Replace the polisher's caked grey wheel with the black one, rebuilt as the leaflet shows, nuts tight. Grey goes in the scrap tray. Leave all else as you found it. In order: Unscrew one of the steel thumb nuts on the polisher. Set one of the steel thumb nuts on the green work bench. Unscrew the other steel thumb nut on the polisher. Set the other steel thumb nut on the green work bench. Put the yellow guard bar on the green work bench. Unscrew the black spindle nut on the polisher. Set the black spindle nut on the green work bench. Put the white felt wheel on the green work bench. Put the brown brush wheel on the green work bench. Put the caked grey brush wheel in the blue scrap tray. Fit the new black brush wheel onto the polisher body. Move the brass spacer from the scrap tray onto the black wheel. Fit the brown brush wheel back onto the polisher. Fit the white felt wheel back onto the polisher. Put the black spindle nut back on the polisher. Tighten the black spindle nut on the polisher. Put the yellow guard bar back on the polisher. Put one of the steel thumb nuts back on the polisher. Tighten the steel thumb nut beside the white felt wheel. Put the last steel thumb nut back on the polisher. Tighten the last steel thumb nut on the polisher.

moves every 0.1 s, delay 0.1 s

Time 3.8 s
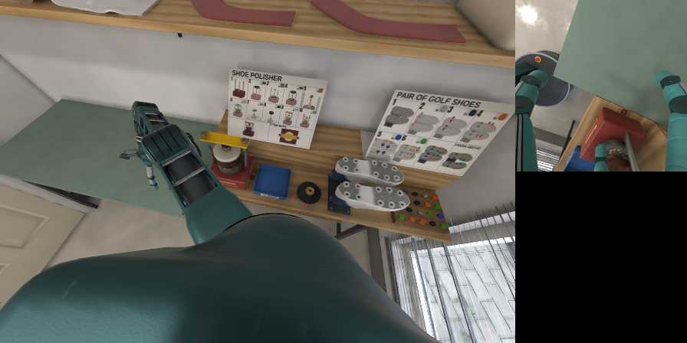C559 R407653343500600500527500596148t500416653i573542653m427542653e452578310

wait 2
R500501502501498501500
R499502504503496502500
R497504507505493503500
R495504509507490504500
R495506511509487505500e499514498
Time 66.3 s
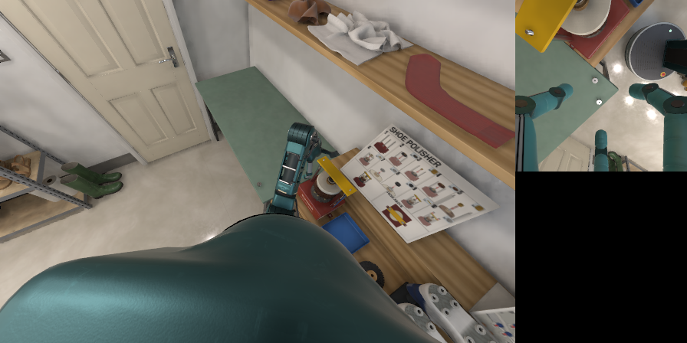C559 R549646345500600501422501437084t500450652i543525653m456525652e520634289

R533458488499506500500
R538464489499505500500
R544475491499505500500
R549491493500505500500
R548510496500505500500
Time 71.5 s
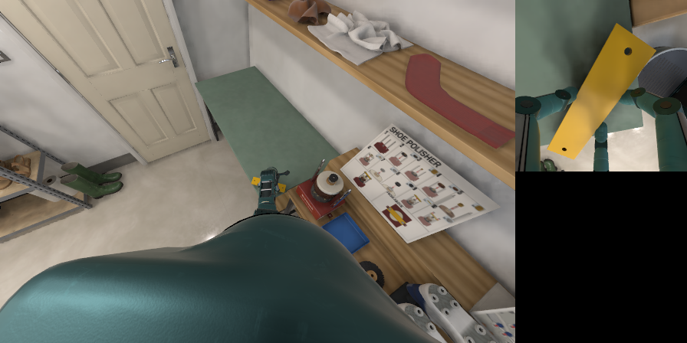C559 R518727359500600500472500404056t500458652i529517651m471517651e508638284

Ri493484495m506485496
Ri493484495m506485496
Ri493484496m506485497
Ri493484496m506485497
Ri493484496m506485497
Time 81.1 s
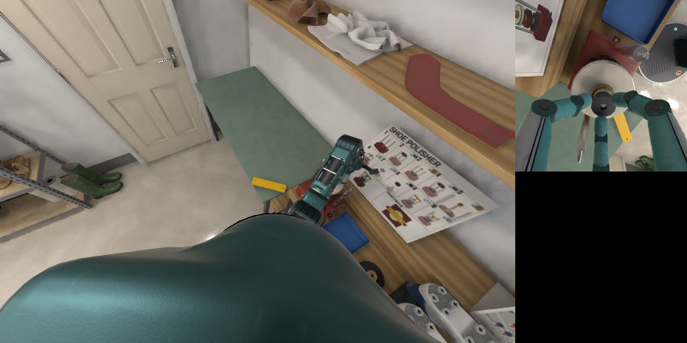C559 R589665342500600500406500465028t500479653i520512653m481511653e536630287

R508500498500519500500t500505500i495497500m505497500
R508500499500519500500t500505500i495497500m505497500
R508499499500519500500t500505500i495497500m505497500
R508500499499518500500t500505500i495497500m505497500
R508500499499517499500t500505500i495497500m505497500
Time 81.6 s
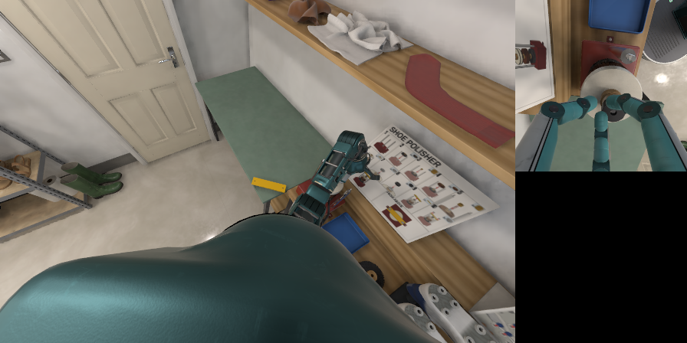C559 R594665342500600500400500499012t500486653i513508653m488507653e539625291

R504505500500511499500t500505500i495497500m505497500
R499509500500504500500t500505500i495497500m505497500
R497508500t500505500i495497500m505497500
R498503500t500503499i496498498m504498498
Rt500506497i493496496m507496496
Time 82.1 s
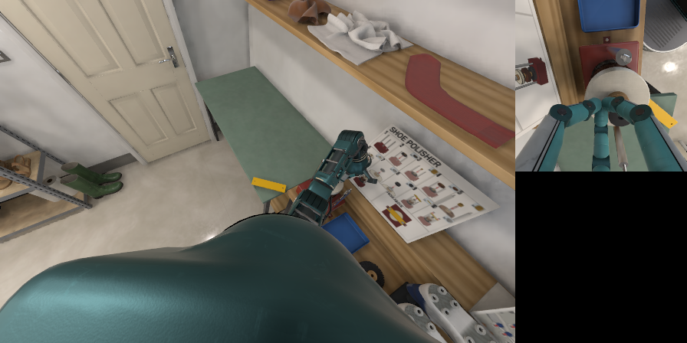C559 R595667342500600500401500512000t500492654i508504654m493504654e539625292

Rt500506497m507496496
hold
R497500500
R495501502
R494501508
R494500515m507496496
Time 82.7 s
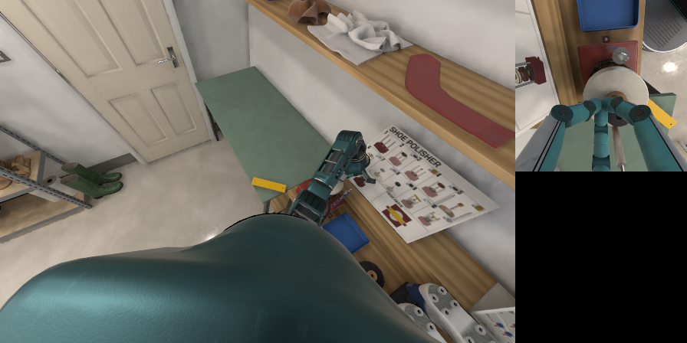C559 R594668342500600499401500512000t500493653i507504653m493504654e539625292

R488500520
R481502520
R475503514t500505497m507496496
R473503504m507496496
R476504495t500505497i497498498
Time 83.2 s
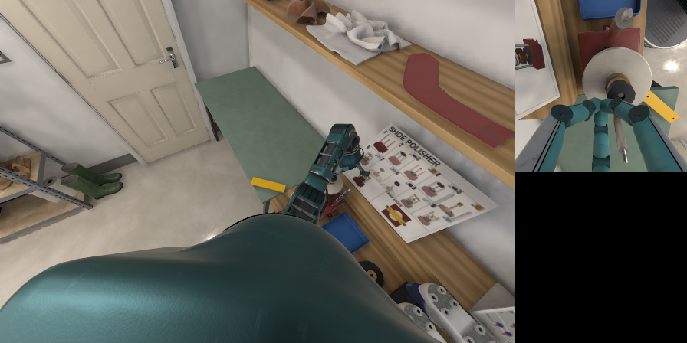C560 R588667349501600500401501511000t500492653i505503652m493504654e535623296

R482503488m506496496
R489500484
R493500480t500508496i491495495m510494494
R498501475t500511494i486492491m515491490
R505500473t500511494i485491490m517490489
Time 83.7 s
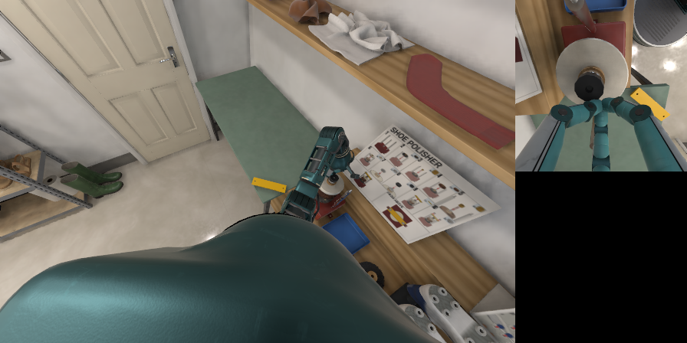C560 R580667344500600501401500511000t500495652i507504653m493504653e531629289

R513501475
R520501481500501500500t500510495
R524501491t500511495i484491491m517490490
R522501499t500505497i493496496m508495495
R523501507t500504498i495497498m505497498
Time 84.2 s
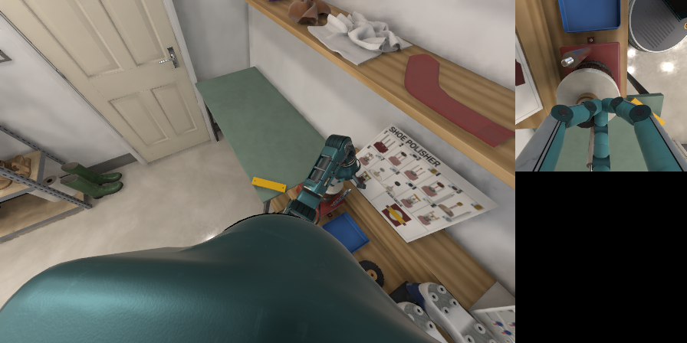C559 R584667336499600500401499512000t500494653i506504652m494503653e533632288

R520503514t500504497
R516503520t500504498i495497497m504498498
R510504523
R501503524t500504498m503498498
R494502522
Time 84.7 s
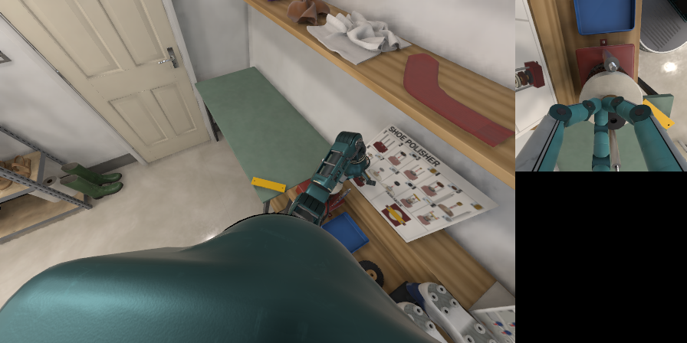C559 R593667342500600500401500512000t500492653i508504653m494503653e538625293

R488500520m504498497
R482500517t500503498
R477501511i498499499
R476502503
R477503495t500503498m505497497
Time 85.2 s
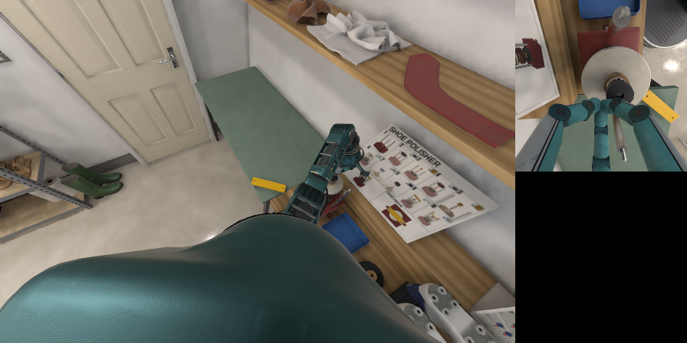C559 R589666349501600501401501512000t500491653i504503651m492505653e536622296

R482502488i499499499
R487501484
R492501479t500507496i492495495m510494494
R498501474t500510495i487492492m515491491
R505500473t500509495i486492491m516491490
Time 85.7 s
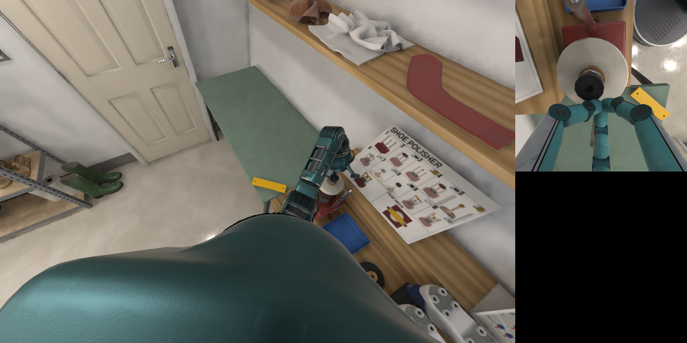C560 R580667344500600501401500511000t500495650i507504652m493504653e532630289

R514501477t500509496i485492491
R520501483t500509496
R523501492t500510496m516491490
R522501499t500509496i487493493m514492492
R523500506t500512494i485491491m515491491
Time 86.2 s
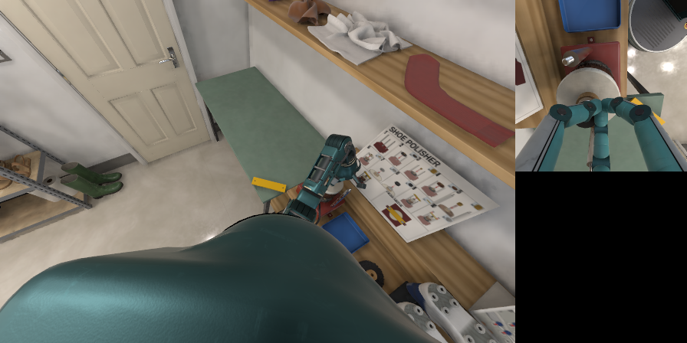C559 R585667336499600500401499512000t500493652i507504652m495503652e534631288

R520501514
R516503520t500513494
R510504523
R502503525
R494502523t500509495i488493493m512493493
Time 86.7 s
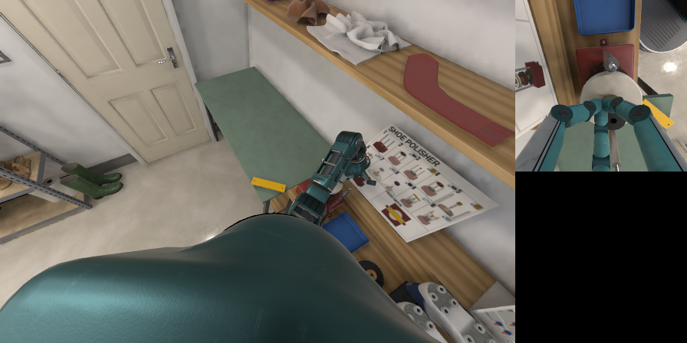C559 R593667342500600500401500512000t500494653i507504653m494503653e538625293

R488500519t500504498i495497498m505497497
R482501516t500503498i496498498
R477502510
R475503503
R476504495i498499498
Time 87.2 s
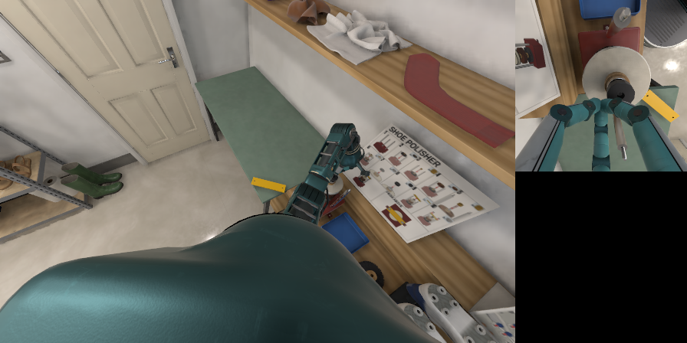C559 R588666350501600501401501512000t500492653i505503652m492504654e535623296

R481503488t500504497
R487502483m506497496
R493501480t500507496i491495494m511494493
R499501475t500510495i486492491m516491490
R506500474t500510496i485491491m516491490
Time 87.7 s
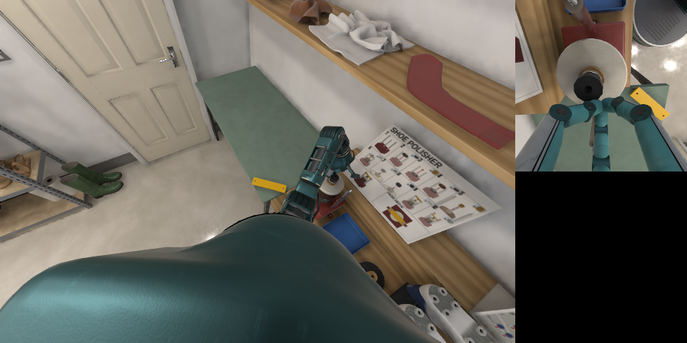C560 R580666345500600501401500511000t500495651i507504652m493504653e532628291

R513501477t500509496
R520501483m517490490
R523501491t500510495
R522501499t500509495i487492492m514492491
R523500506t500512494i484491491m516491490
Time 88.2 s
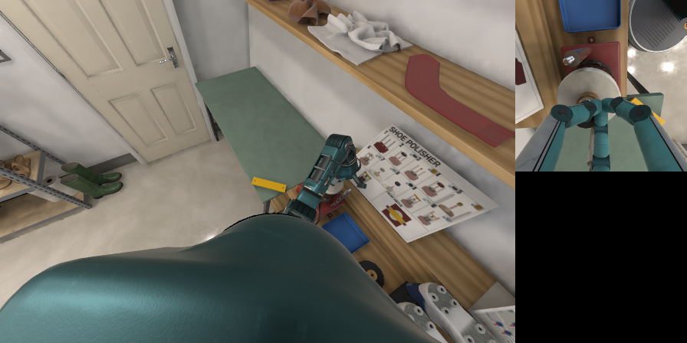C559 R585667336499600500401499512000t500494652i507504652m494503653e534631288

R521501514
R516503520
R510504524
R501504525
R494502523
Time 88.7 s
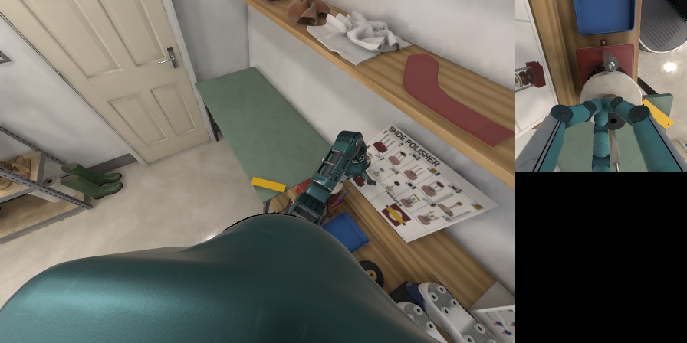C559 R593666342500600500401500512000t500494653i506504653m494503653e538625293

R488500519t500506497i492496495m508495495
R482500516t500504498i496497497m506497496
R476502510t500504498
R476503504i497498498
R482502502t500504497i498499498
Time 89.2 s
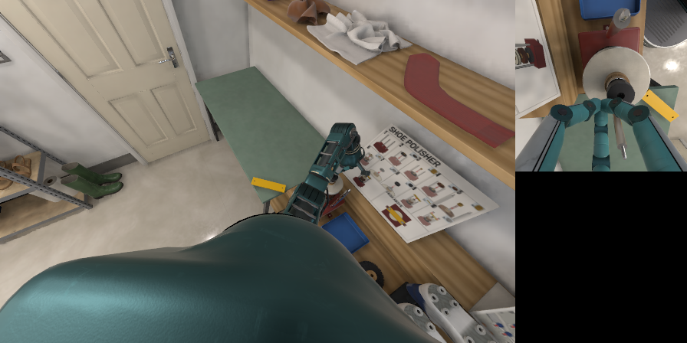C559 R588665350501600501401501512000t500492653i505503652m493504654e535623296

R493500501m506496496
R500494500
R503490499
R501493499
hold
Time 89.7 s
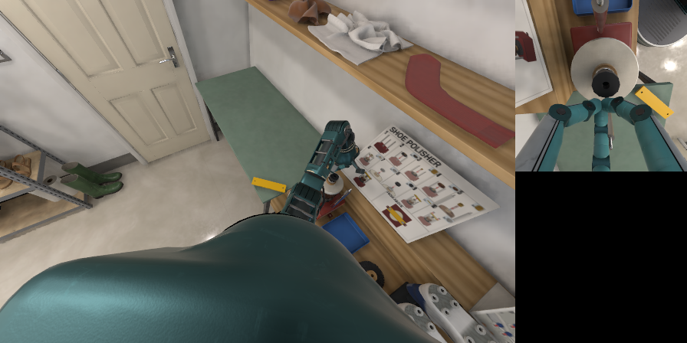C559 R585663350500600500401500512000t500493652i507504652m493504653e535623297

hold
hold
R501500498500504500500t500503499m505497497
R502500496500509500500t500496500i502501500m499501499
R502500495500511500500t500483501i514508501m487507500
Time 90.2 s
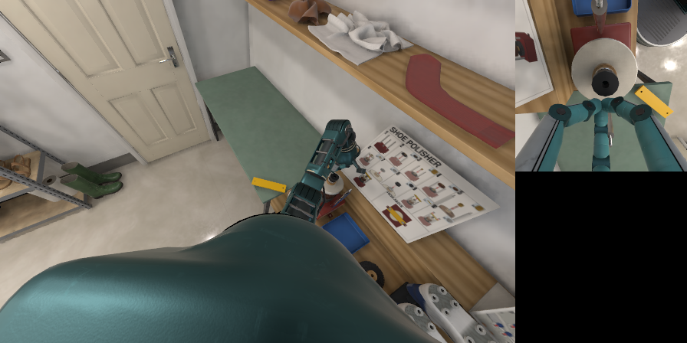C559 R586663349500600500401500516000t500492652i507504652m493504653e536622297

R501500495500511500500t500476500i521512500m480512499
R501500496500511500500t500480500
R501500495500511500500
R501500495500510500500t500497500i504502500
R501500495500510500500
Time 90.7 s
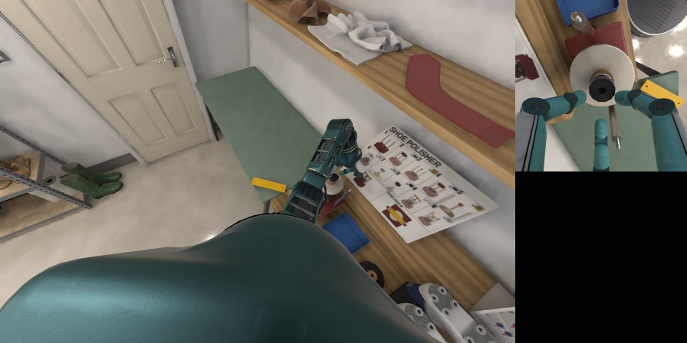C559 R586663347500600500406500535046t500468652i527516652m474515652e537621298

R501500495499511500500t500501500
R501500495499511500500
R501500495500511500500
R501500494500510500500t500501500i499499500m501500500
R501500494500510500500
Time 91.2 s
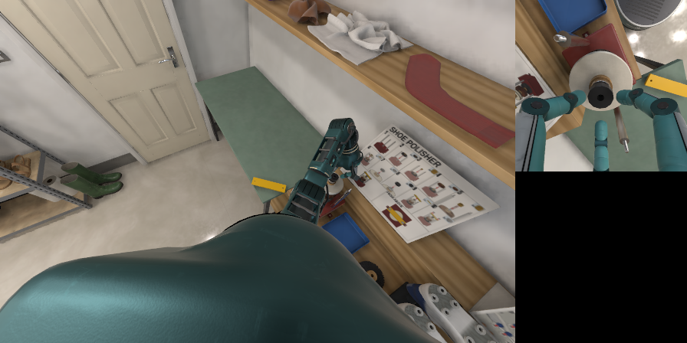C559 R587663344500600500415500552047t500468652i528516652m473516652e538620298

R501501495500511500500
R501506497500514500500
R500511499500517500500
R500512500500519500500
R500509500500518500500
